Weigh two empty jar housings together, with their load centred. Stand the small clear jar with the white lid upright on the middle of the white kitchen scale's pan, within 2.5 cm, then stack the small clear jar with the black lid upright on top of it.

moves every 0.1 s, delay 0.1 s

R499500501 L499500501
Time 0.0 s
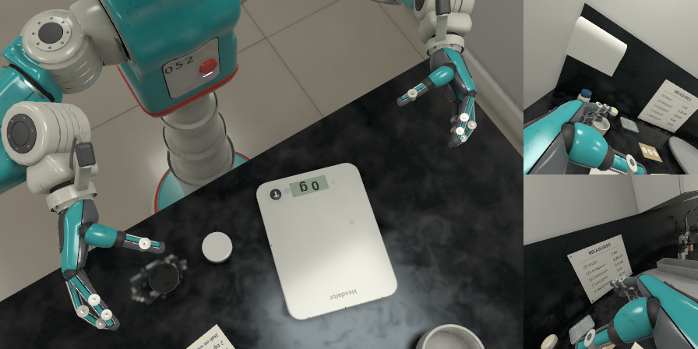C570 R473624270585529455454497411064t510492581i514569582m503570583r492570580l481569568e409646300 L551644322437515423422495563063t510508581i514431582m503430583r492430580l481431568e549674399

L496504495501500499500
L490510485503500497500
R499499501 L482516475505500495500
L475522470507501493500
L469526471509501491500
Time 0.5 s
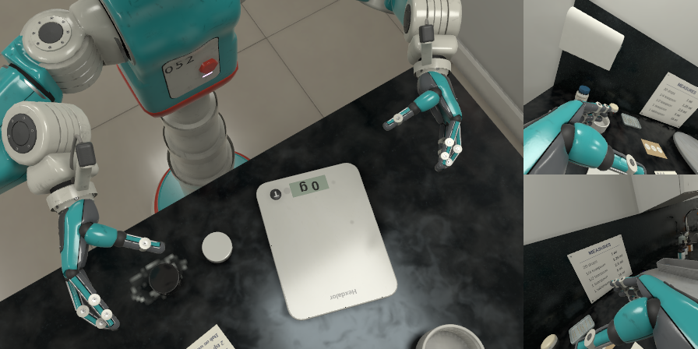C570 R473624270585529455454497411064t510492581i514569582m503570583r492570580l481569568e409646300 L546650314438522425422495562063t510508581i514431582m503430583r492430580l481431568e550674396

L464528474511501490500
L460529479512500489500
L458529484512500488500
L456528490512501488500
L455528495512501488500
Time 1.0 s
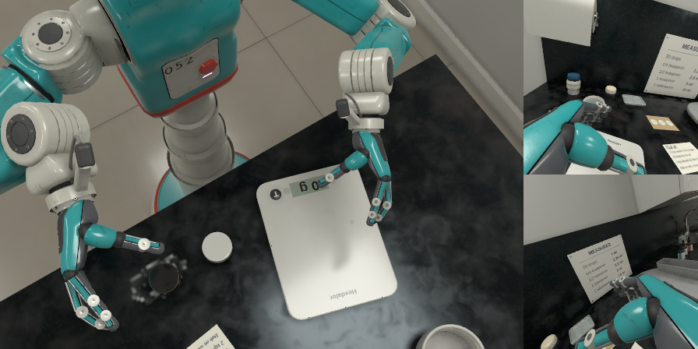C570 R473624270585529455454497411064t510492581i514569582m503570583r492570580l481569568e409646300 L524667301445551434422498563063t510508581i514431582m503430583r492430580l481431568e546680377

L454528499512501489500
L454527502512501489500
L456526504511501490500
L459524505509501491500
L464522506507500493500
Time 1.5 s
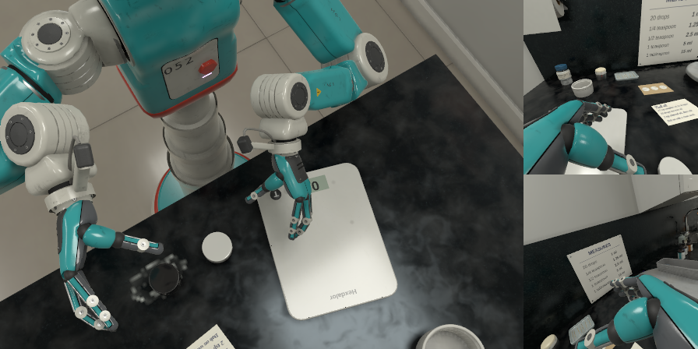C570 R473624270585529455454497411064t510492581i514569582m503570583r492570580l481569568e409646300 L503681302455571446423500564063t510508581i514431582m503430583r492430580l481431568e537685365

L470519506506500495500
L478516504504501497500
L485512501
L491508500501500499500
L496505501
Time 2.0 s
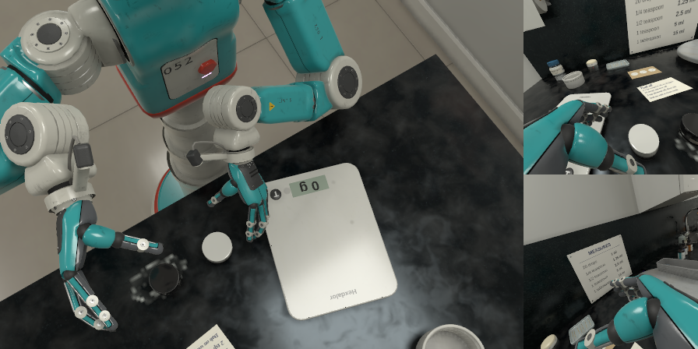C570 R473624270585529455454497411064t510492581i514569582m503570583r492570580l481569568e409646300 L491690303460578452423500564063t510508581i514431582m503430583r492430580l481431568e527689359

L498502501
hold
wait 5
L501499503
hold
hold
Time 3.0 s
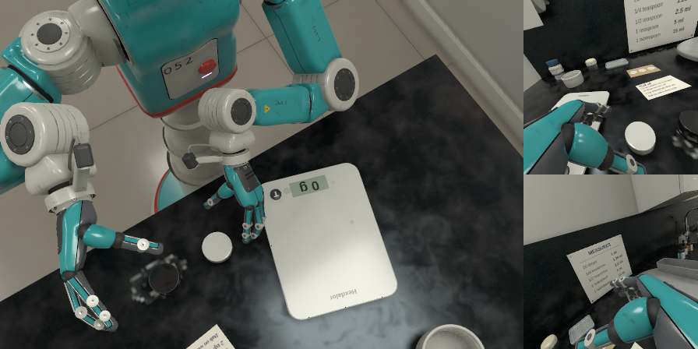C570 R473625270585529455454497411064t510492581i514569582m503570583r492570580l481569568e409646300 L490690303461578452423500564063t510508581i514431582m503430583r492430580l481431568e527689359

hold
L497508497t500496501i500504501m500505500r500505500l500503502
L495517493t500495501i500503501m500502500
L493523490t500497500i500503500m500503500e496503501
L492523490t500495501i500503500m500501500r500505500l500504502
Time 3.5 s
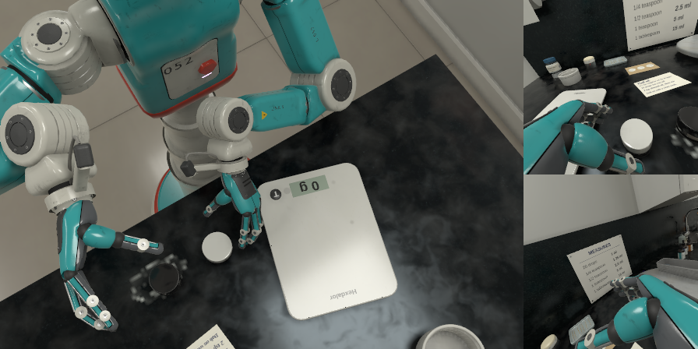C570 R473625270585529456454497411064t510492581i514569582m503570583r492570580l481569568e409646300 L489695301461578452423500564060t510504582i514433583m503433583r492434580l481434569e526690360

L493519492t500490501i500506501m500503500r500505500l500504502
L495513495500500501500t500496500i500504500m500505500r500505500l500504502
L497507497m500505500r500505500l500504502
L498504499t500500499i500501499m500505500r500505500l500505501
Lt500498500i500503500m500505500r500505500l501505501
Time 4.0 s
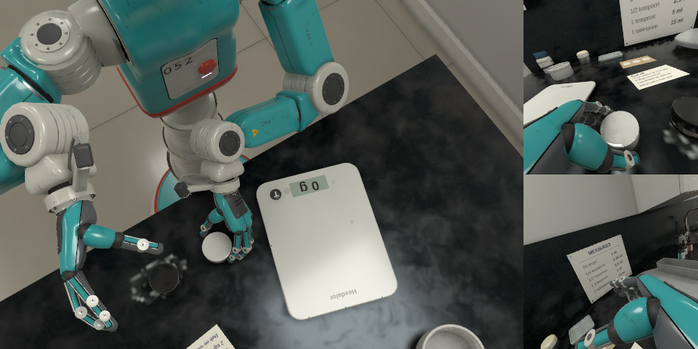C570 R473624270585529455454497411064t510492581i514569582m503570583r492570580l481569568e409646300 L486703297460578452423500564048t510498582i514440583m503439583r492442580l481441572e523692360

L500500501t500496500i500504500m500505500r500505500l500505500
Lt500496500i500505500m500505500r500505500l500504500
L501497501m500505500r500505500l500504500
L501489502t500501500i500499500m500501500r500503500l500501500
L503480502t500493500i500502500r500499500
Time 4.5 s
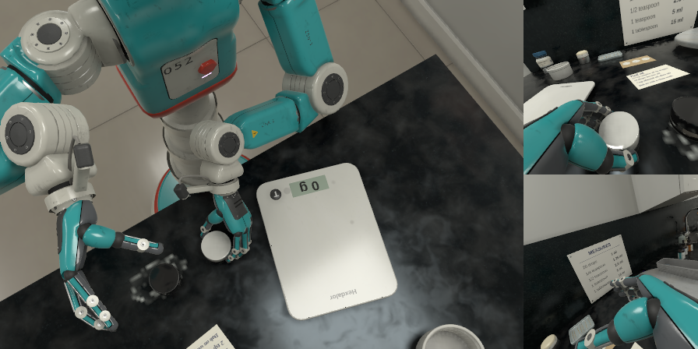C570 R473625270585529456454497411064t510492581i514569582m503570583r492570580l481569568e409646300 L486702297460578452423500564042t510496582i514443583m503445583r492450580l482448572e523692359

L506476502t500486499i500506500m500502500r500499500
L509477501t501482498i500509500m500504499
L507485501m500505499
Lt501484498i499510499m500508499r500503500l500502500
hold
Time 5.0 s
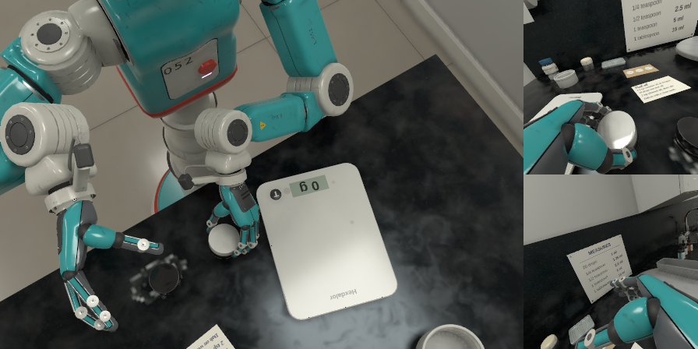C570 R473625270585529456454497411064t510492581i514569582m503570583r492570580l481569568e409646300 L489693297460578452423500564039t510493582i514444583m502444583r492448580l482448572e524689357

hold
Lt500483497r501503499
L507497502500498500500
L519492502500495500500e511494501
L532489502500490500500e516492503
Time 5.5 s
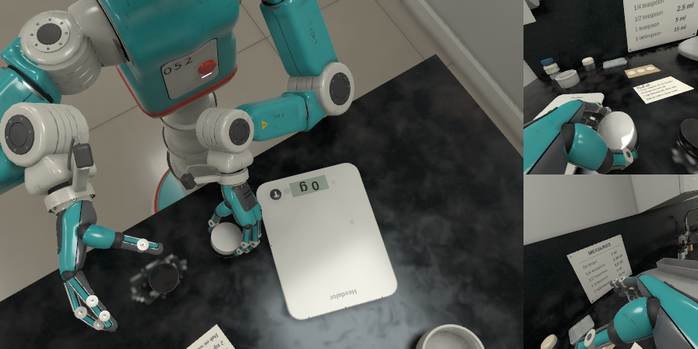C570 R473625270585529456454497411064t510492581i514569582m503570583r492570580l481569568e409646300 L492692297462578451421500561039t511494582i514445583m502445583r492449580l482449572e526688357

L541491502500486499500
L546495502501483499500
L547498502501482499500
L545501501501483499500t498483497m501506499r500502500
L542505501501484499500
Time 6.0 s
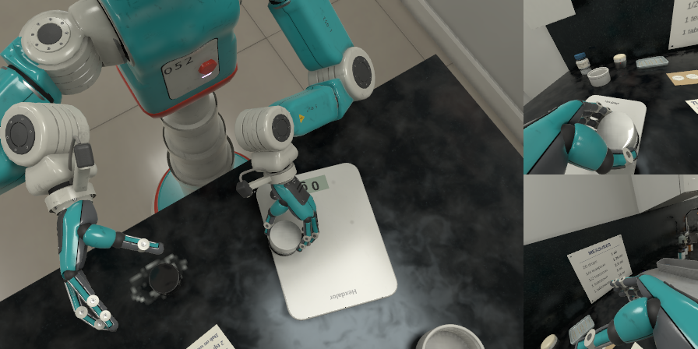C570 R473624270585529456454497411064t510492581i514569582m503570583r492570580l481569568e409646300 L513690297476579444408500539039t511494582i514445583m502445583r492449580l482449572e532686361

L536509502501488500500
L528514502500492500500e509499511
L517516502500496500500
L508516501t501483498
L502512501
